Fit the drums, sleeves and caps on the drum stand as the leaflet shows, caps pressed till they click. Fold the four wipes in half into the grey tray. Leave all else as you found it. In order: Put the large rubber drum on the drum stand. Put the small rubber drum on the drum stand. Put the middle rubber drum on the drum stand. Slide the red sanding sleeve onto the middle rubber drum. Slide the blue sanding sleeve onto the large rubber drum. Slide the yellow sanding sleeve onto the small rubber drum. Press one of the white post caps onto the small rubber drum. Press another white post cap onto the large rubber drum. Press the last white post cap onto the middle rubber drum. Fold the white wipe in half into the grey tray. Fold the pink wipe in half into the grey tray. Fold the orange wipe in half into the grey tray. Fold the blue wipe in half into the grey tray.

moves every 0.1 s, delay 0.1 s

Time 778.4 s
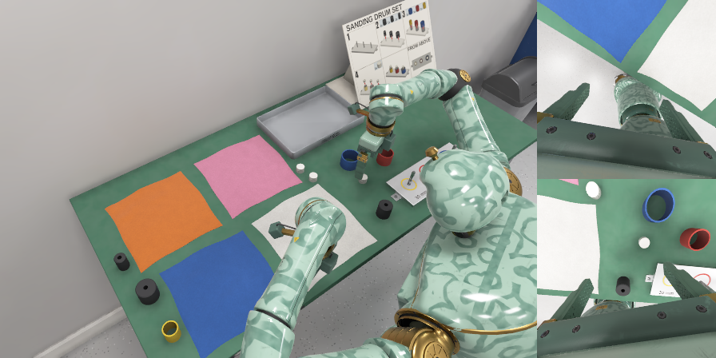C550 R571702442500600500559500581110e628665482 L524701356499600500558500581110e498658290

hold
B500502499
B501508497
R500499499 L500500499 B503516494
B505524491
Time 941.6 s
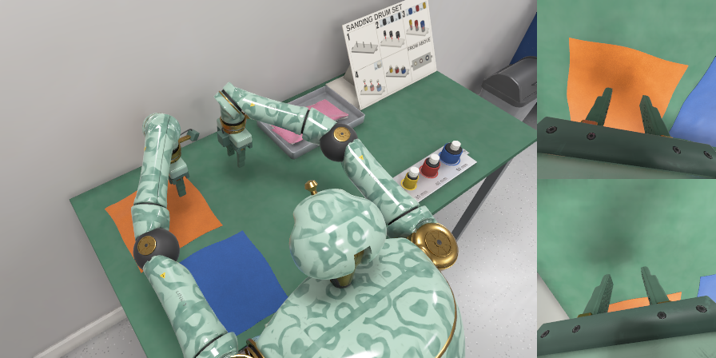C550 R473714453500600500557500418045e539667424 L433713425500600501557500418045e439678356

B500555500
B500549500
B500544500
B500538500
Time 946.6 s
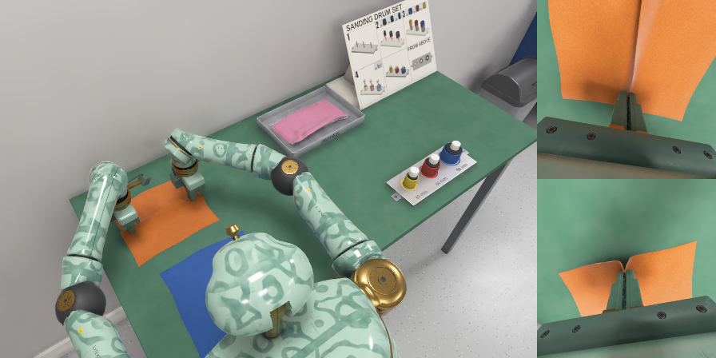C550 R446729436498600502558503419002e516675409 L407728407498600503558504419002e408689335

R501473499503500502500 L499473499502500502500
R502473499503500502500 L500473499502500502500
R502472500503500502500 L500472500503500502500
R500472501503501502500 L499473501503500502500
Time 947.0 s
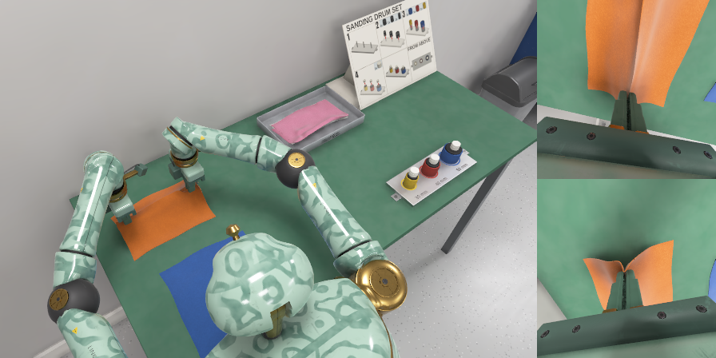C550 R447720436495600506558508419002e518670410 L407719407496600506558507419002e407684334

R499473502504501502500 L497473503503500503500
R496476506505500503500 L495475506505501504500
R494479510507500504500 L494478509507501505500
R491482513510500507500 L490482513510500507500
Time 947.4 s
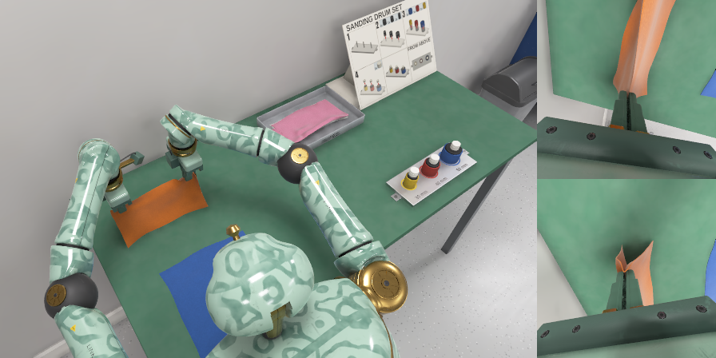C550 R445708438490599513557516420002e518664408 L405707410491599514557517419002e408677334

R489484516514500509500 L488485517513499510500
R487486520515500511500 L486487520515500511500
R485488522515500511500 L484488522516500511500
R484490523515500511500 L483490523516500511500
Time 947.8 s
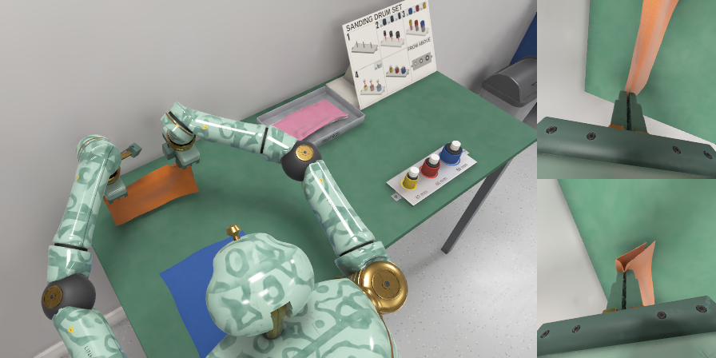C550 R439702446477592532553540425002e521663409 L399701418477592532553540425002e407678333

R484489524516501511500 L483490523516500511500
R484488523516500511500 L484489523516500511500
R484489522515500511500 L484488522515500511500
R486490520513500510500 L486490520514500510500
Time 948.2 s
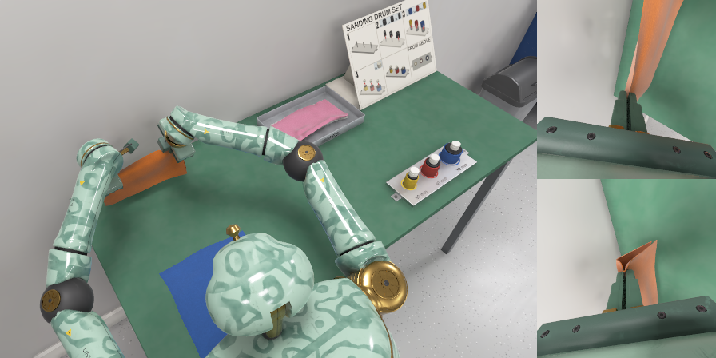C550 R432698456464578551545562436002e522665410 L392697428464579550545562436002e406680333

R489492517511500508500 L488491517512500509500
R492493512509500506500 L491493512509500506500
R495495507506500504500 L495495507506500504500
R498498503503500502500 L497498503
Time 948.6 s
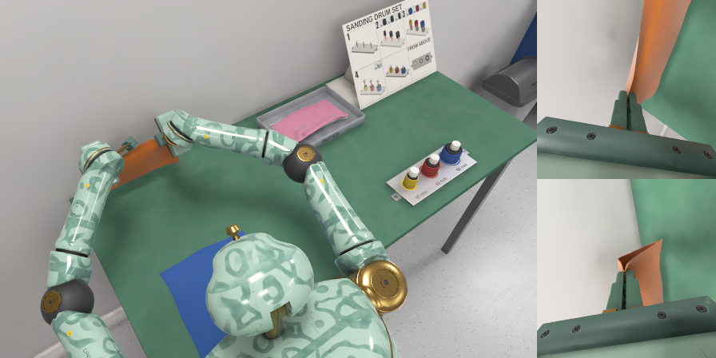C550 R429695462457568560539573445002e522667411 L388694433457568560539573445002e406682333

hold
hold
hold
hold
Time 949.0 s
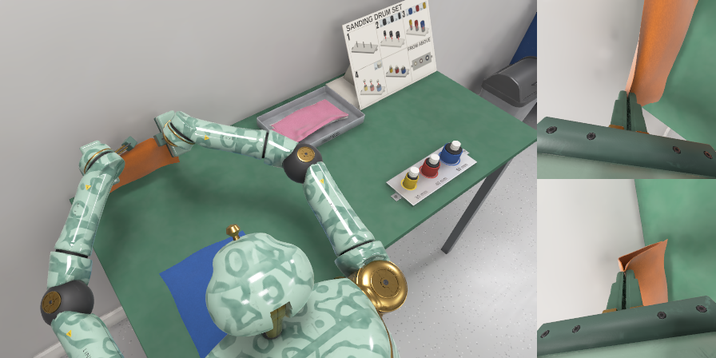C550 R428695462457567560539574445002e522667411 L388694434457567560539574445002e406682333

hold
hold
B500499500
B500494500
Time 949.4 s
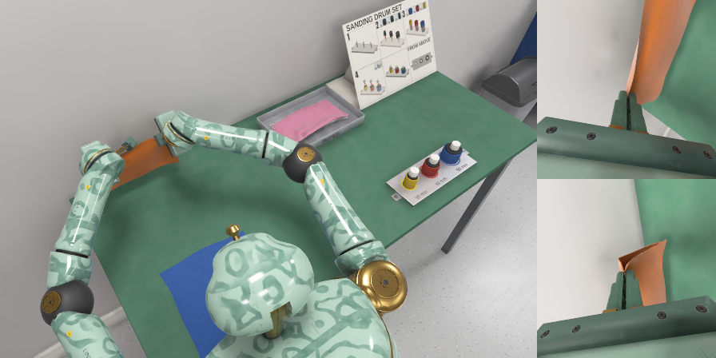C550 R428695462457567560539574445002e522667411 L388694434457567560539574445002e406682333

B500487500
B500479500
B500472500
B500464501
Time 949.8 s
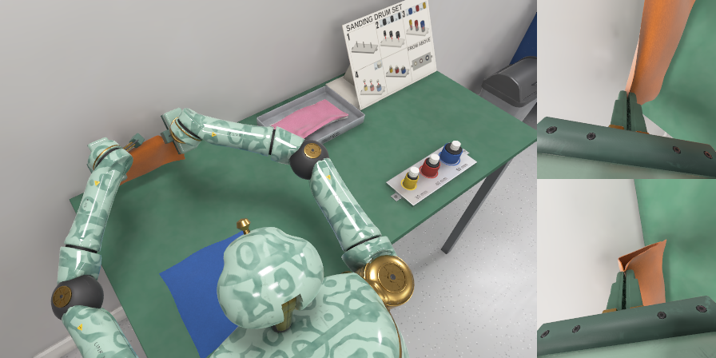C550 R435695467457567560539574445002e529667416 L394694438457567560539574445002e412682337

B500458501
B500451500
B500446500
B500441500
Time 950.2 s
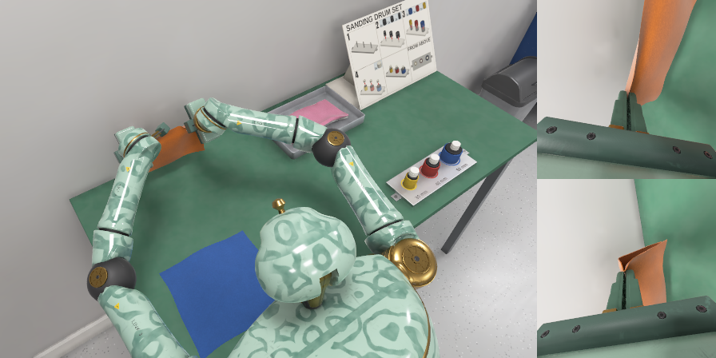C550 R451695478457567560539574445002e545667427 L411694450457567560539574445002e429682349

B500436500
B500432501
B500429500
B500427500
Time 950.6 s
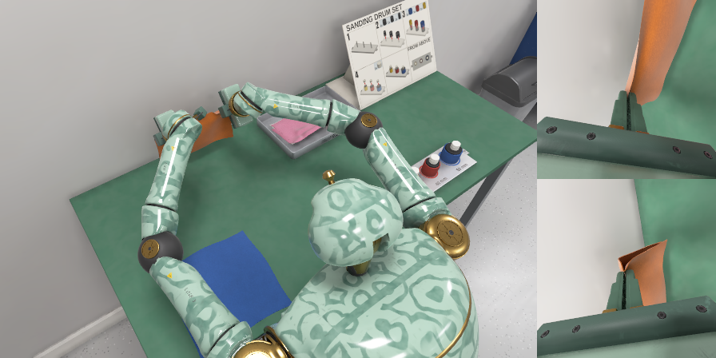C550 R474695494457567560539574445002e568667443 L434694466457567560539574445002e452682365

B500426500
B500426501
B500426501
B500427500
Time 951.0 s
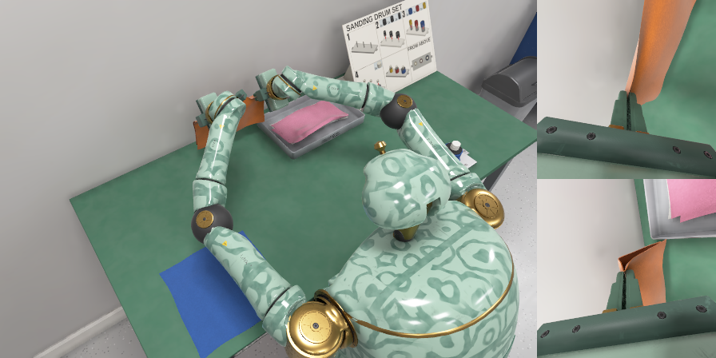C550 R499695512457567560539574445002e593667461 L459694484457567560539574445002e477682383

B500429500
B500432500
B500436500
B500440500
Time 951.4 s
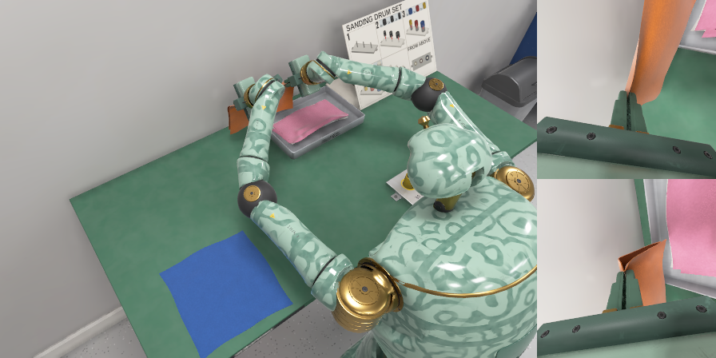C550 R523695529457567560539574445002e616667478 L482694500457567560539574445002e501682399

B500445500
B500451500
B500457500
B500463501
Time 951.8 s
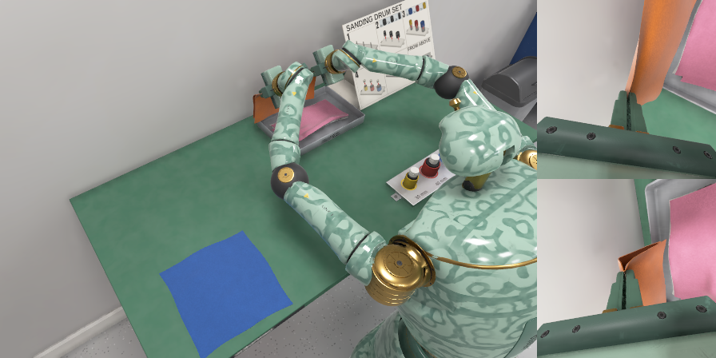C550 R540695541457567560539574445002e634667490 L500694513457567560539574445002e518682412

B500470501
B500478500
B500486500
B500493500
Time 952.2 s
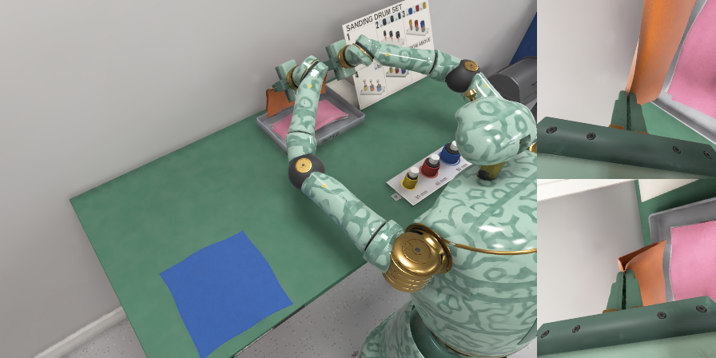C550 R548695547456567560539574445002e642667496 L508694518457567560539574445002e526682417

hold
hold
R501503500 L501503500
R502508501 L501508501
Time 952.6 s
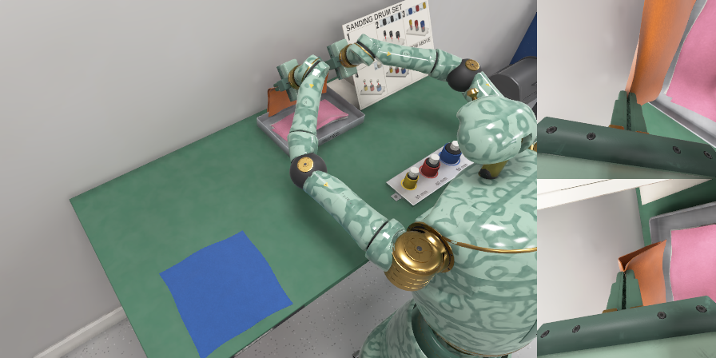C550 R548695547457567560539574445002e642667496 L508694519457567560539574446002e526682418

R502514502499500500500 L502514501499500500500
R503517501499501499500 L503518501499501499500
R504517498 L504517498
R506515495499500499500 L505515494499500499500
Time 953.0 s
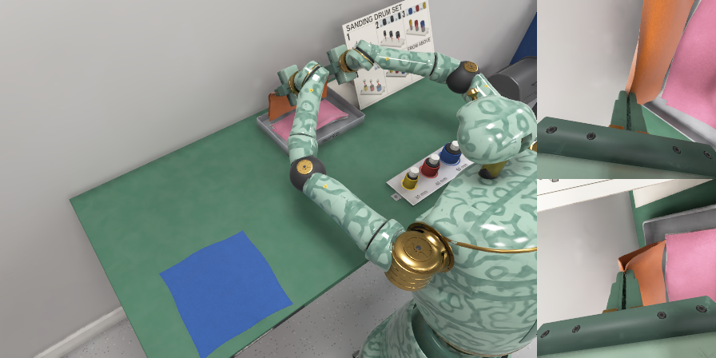C550 R549703547458568560539573444002e643670498 L509702519458568560539573444002e526686417

R507512492 L506511491
R508510490499500499500 L507510490498500499500
R508510489499500499500 L507510489
R508510489499500499500 L507510489498500499500
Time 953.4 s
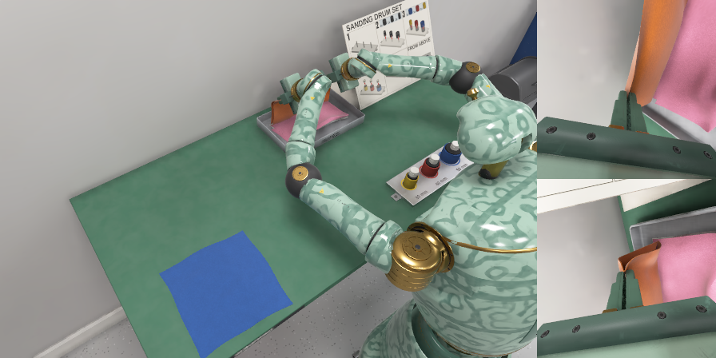C550 R552707544458569559540572444002e646671499 L511706516459570559540572443002e524688416

R508510489498501499500 L508510489
R508510490498501498500 L508511489498500499500
R508510490 L507510489
R508511490499500499500 L507510490498500499500
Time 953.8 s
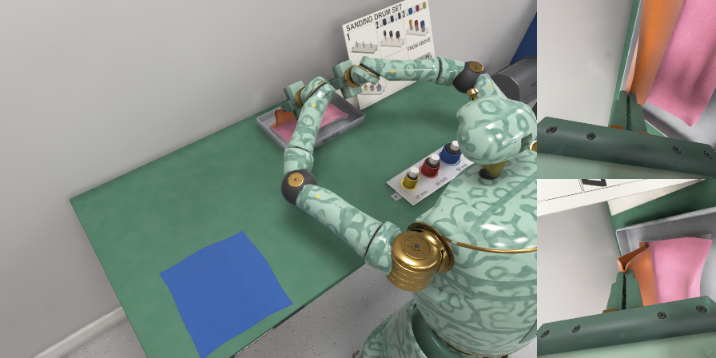C550 R555712539460571557541570442002e650672501 L515711511460571557541570442002e521692412

R507511490498500499500 L507511490
R507511490 L507511489498500499500
R507510490499500499500 L507511489
R508510490499500498500 L507510490498500499500
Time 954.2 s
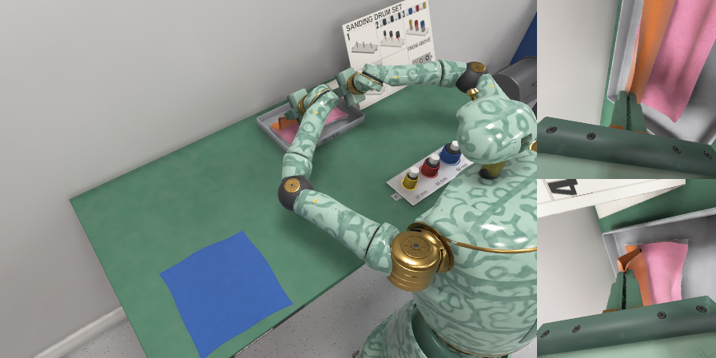C550 R558717535460573556542568440002e652673502 L518716507461573556542568440002e519695410

R508510490498500498500 L506510490
R507511490 L507510490499500499500
R507511490499500499500 L507511489498499499500
R507510490499500499500 L506511489498499499500
